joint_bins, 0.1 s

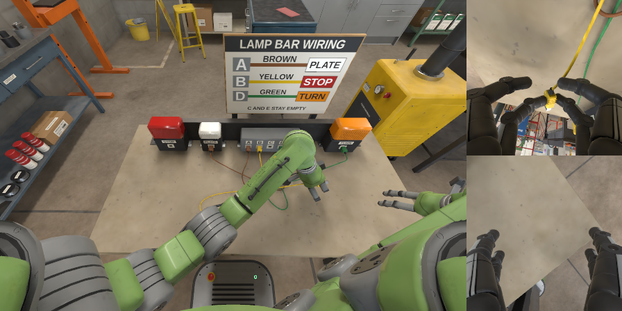R joints 63 -37 87 78 60 -140 122, 283 -539 952, 24 -24 -94, -62 -79 4, 126, tips 18 -74 147, 18 74 147, -18 74 147, -18 -74 147. L joints -49 9 53 51 57 -111 -78, 391 -298 901, -4 -50 -86, 97 17 -15, 32, tips 18 24 131, 18 -24 130, -18 -2 141, -18 23 149. Torso joints 657. Base. Head 0 54. Camera 105 -2 1494, 58 0 -81, 0 -100 0

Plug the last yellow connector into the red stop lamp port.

128 128 128 128 128 128 128 255 128 128 128 128 128 128 128 128 128 128 128 128 142 111 138 137 143 123 134 64 128 128 128 128 128 128 128 128 128 128 128 128 128 128 128 128 128 128
